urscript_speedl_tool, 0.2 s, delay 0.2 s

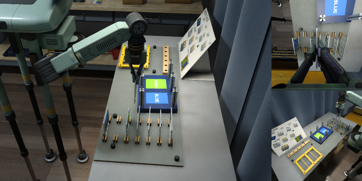R 1 685 940, 0 100 1, 100 0 -6, 2. Base. Camera 1767, 0 62 78, 100 0 0

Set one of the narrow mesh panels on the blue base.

speedl(in_tool([0.138, 0.179, -0.002, -0.02, 0.03, -0.03]), a=5)
rq_move(255)
set_base([0.000, 0.000, 0.00])
